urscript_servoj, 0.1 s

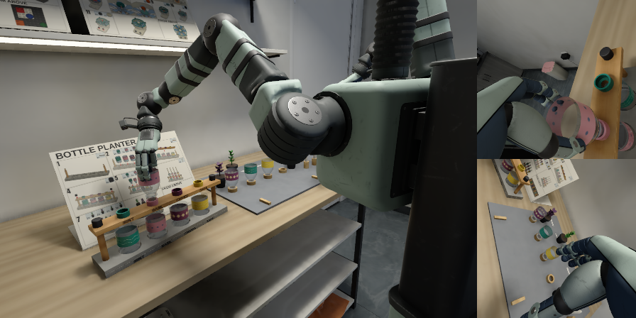R joints 170 -9 -46 121 -69 -34 -42, 388 -236 1133, 1 0 -100, 65 76 1, 81, tips 13 -10 103, 18 89 104, 3 90 105, -11 90 102. L joints 136 3 -29 89 27 -75 111, 394 450 1010, 1 -1 -100, 96 -29 1, 49, tips 13 -7 105, 20 -68 105, 5 -69 105, -8 -31 53. Torso joints 711. Base. Camera -284 471 1218, 88 -38 -28, -41 -91 -5
servoj([2.9628, -0.1512, -0.7972, 2.1161, -1.1993, -0.5917, -0.7307]) # right
rq_move(0) # right
set_thumb([0.013, -0.010, 0.103]) # right
set_index([0.018, 0.089, 0.104]) # right
set_middle([0.003, 0.090, 0.105]) # right
set_ring([-0.011, 0.090, 0.102]) # right
servoj([2.3688, 0.0571, -0.5005, 1.5559, 0.4726, -1.3089, 1.9383]) # left
rq_move(100) # left
set_thumb([0.013, -0.007, 0.105]) # left
set_index([0.020, -0.068, 0.105]) # left
set_middle([0.005, -0.069, 0.105]) # left
set_ring([-0.008, -0.031, 0.053]) # left
set_torso([0.711])
set_base([0.000, 0.000, 0.0000])

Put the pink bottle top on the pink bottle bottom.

servoj([2.9637, -0.1514, -0.7980, 2.1170, -1.1996, -0.5923, -0.7315]) # right
servoj([2.3483, 0.0617, -0.5034, 1.5359, 0.4719, -1.3209, 1.9356]) # left
rq_move(148) # left
set_thumb([0.014, -0.022, 0.104]) # left
set_index([0.020, -0.061, 0.104]) # left
set_middle([0.005, -0.061, 0.104]) # left
set_base([0.000, 0.000, 0.0001])
